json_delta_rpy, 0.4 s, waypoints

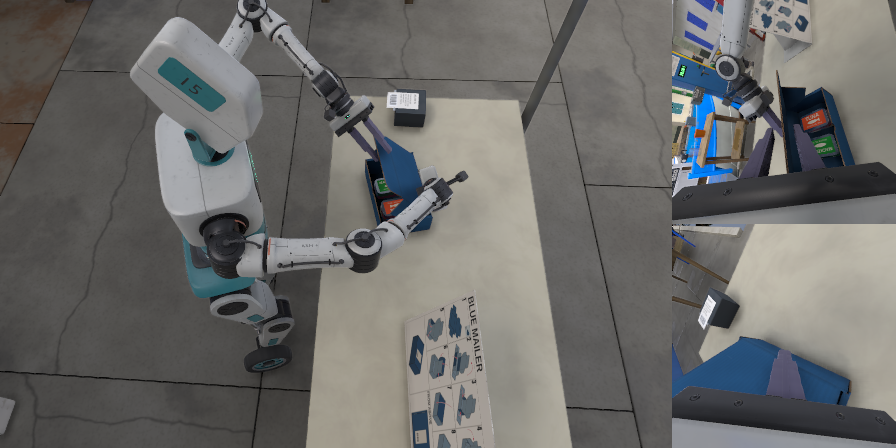R 659 -13 901, 20 56 -80, 10 -82 -56, 0. L 521 52 1047, 48 -62 -62, -75 7 -65, 36. Base. Camera 193 -774 2208, 10 47 -87, 96 -26 -3

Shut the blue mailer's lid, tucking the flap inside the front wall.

{"right": {"position": {"x": -1.5, "y": 0.8, "z": -0.5}, "rotation": {"roll": -0.1, "pitch": 0.3, "yaw": 0.2}, "grip": 0.02}, "left": {"position": {"x": -0.3, "y": 0.3, "z": 0.3}, "rotation": {"roll": 0.5, "pitch": -0.1, "yaw": 0.0}, "grip": 0.20}, "base": {"forward": -0.2, "left": 0.0, "turn_left": 0.0}}
